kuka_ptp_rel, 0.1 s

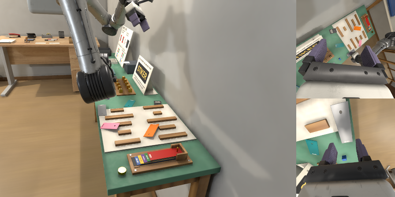R joints 12 30 -84 122 15 -93 -1, 149 -73 52, 0 0 -100, -100 6 0, 52. L joints 39 33 -50 141 51 -83 -136, 362 35 372, 29 -61 -74, -67 -68 30, 94. Torso joints 529. Base. Camera 84 -975 465, 29 86 -42, 95 -29 6

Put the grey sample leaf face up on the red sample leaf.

R: PTP_REL {A1 -0.29, A2 -0.08, A3 -0.16, A4 -1.88, A5 -0.38, A6 1.80, A7 -0.30}
